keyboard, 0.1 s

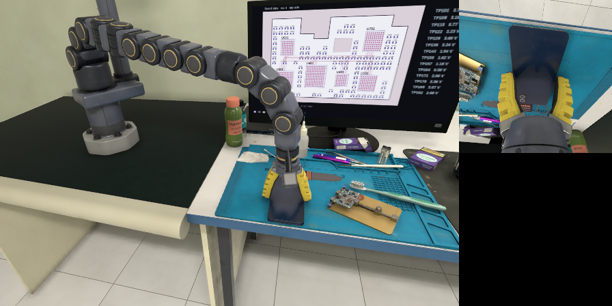R 107 372 462, 4 100 -1, -97 4 24, 59. Camera 395, -2 50 87, 100 5 0

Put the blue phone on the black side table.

> r1 x4
